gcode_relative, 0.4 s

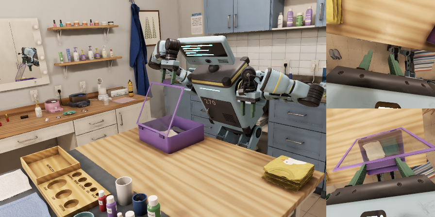R 476 -43 365, 25 0 -97, 0 -100 0, 80. L 288 366 202, 1 1 -100, 0 -100 -1, 45. Base. Camera 1379 1113 619, -57 -77 -27, -79 61 -7

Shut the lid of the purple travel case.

T1 G91 G1 X-21.2 Y0.0 Z-13.0 A0.0 B1.8 C0.0 S69.8
